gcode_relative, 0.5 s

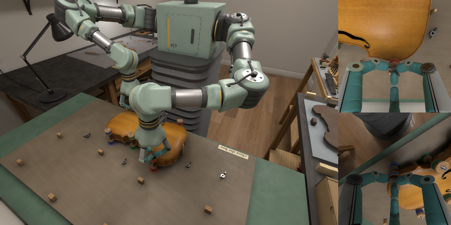R 363 -123 916, 0 0 -100, 88 47 0, 16, tips 0 -23 133, 11 6 133, -11 6 134. L 560 111 916, 0 0 -100, -50 86 0, 15, tips 0 13 133, 19 -11 133, -10 -7 133. Base. Camera 850 332 1392, -69 -37 -62, -47 88 0

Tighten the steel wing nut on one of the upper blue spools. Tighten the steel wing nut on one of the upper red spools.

T1 G91 G1 X0.2 Y-0.8 Z0.5 A0.0 B0.0 C-58.8 S0.0
T1 M100 (thumb) 0.0 10.1 -5.9
T1 M100 (index) -12.6 -7.1 -10.5
T1 M100 (middle) 12.5 -7.4 -10.6
T2 G91 G1 X0.0 Y-0.6 Z0.0 A0.0 B0.0 C-59.0 S0.0
T2 M100 (thumb) 0.0 -9.4 -9.0
T2 M100 (index) -15.5 9.1 -9.5
T2 M100 (middle) 17.9 10.9 -14.4
